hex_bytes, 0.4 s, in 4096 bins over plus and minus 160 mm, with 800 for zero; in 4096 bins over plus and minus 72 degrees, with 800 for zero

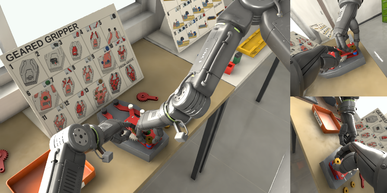R 21 625 429, 2 100 0, -97 2 24, 15, tips 14 26 104, 20 53 104, 5 55 105, -8 33 51, -18 33 46. L -53 635 427, 32 94 9, -40 22 -89, 0, tips 27 -65 79, 24 -92 102, 4 -33 53, -8 -32 49, -19 -32 46. Base. Camera 701, 1 72 69, 100 -1 0

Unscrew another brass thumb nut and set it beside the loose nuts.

7F78088017FE802447FFB8008008008008008007FE7F38018017FE7E67FF8077F2800800800800800800FFF800800800800800800800800800800800800800800800800800800
